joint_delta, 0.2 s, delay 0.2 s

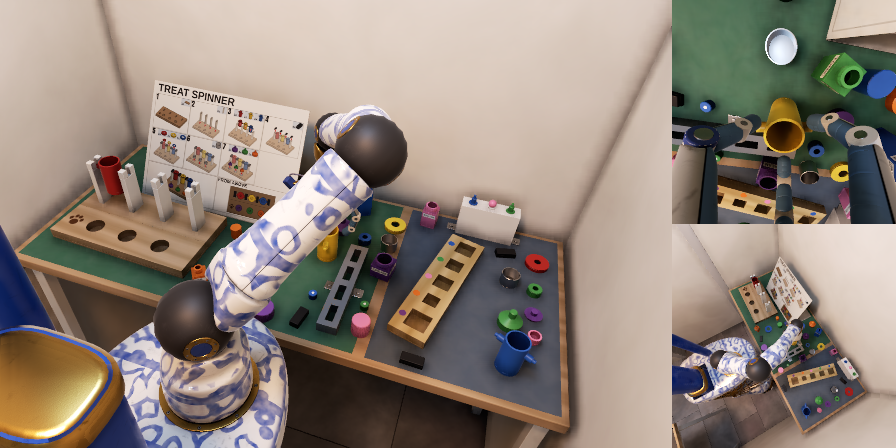R joints -128 -48 -117 106 -50 60 53, 508 -51 89, 0 0 -100, 94 -34 0, 60, tips 0 -38 147, 33 19 147, -33 19 146. Torso joints 530. Base. Camera -300 -300 838, 72 21 -66, 32 -95 5

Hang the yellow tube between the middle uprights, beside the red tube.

R500501500501500499501484t500511500i490494500m509494500 B500500500
